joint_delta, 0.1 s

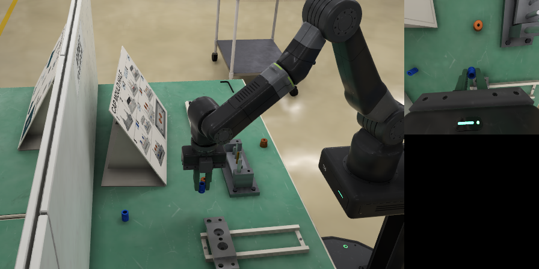R joints -15 46 79 0 55 105, 602 76 91, 0 0 -100, -100 1 0, 18. Torso joints 444. Base. Camera 797 1026 917, -16 -81 -56, -99 17 4

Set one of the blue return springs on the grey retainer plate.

R521443568499492480482 B500500500
